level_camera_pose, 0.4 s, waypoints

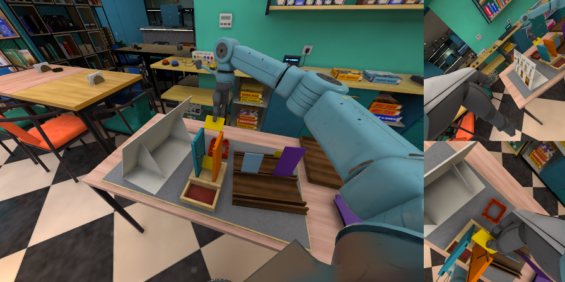R 14 297 452, -24 69 -68, 25 72 64, 0, tips 15 38 125, 21 53 126, 4 54 126. L -575 10 119, 7 99 9, -29 10 -95, 96, tips 15 12 123, 21 -106 124, 4 -106 125. Base. Head -28 42. Camera 1314, 0 67 74, 100 0 0
R503574363476569432525572564000t500500500i500500500m500500500 L356502280507599509471510405096t500500500i500500500m500500500 B500500500 E500500

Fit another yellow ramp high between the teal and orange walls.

R503576362478568430524573564000t501510497i499493497m500496498
